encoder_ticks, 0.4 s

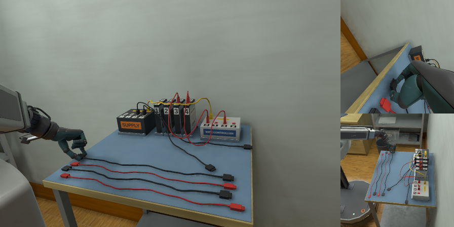R joints -42 68 47 -48 -60 52, 526 265 19, 2 -43 -90, 100 6 -1, 4, tips 15 31 122, 15 66 123, 7 33 74, -8 29 66, -17 31 59. Torso joints 700. Base. Camera 1 -329 386, 88 35 -31, 34 -94 -9
1567,2827,47,1504,1363,2639,4,15,31,122,15,66,123,7,33,74,-8,29,66,-17,31,59,700,0,0,2048

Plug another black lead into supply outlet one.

1641,2827,12,1640,1539,2622,0,15,36,121,16,62,122,7,33,76,-8,29,68,-16,31,61,700,0,0,2048
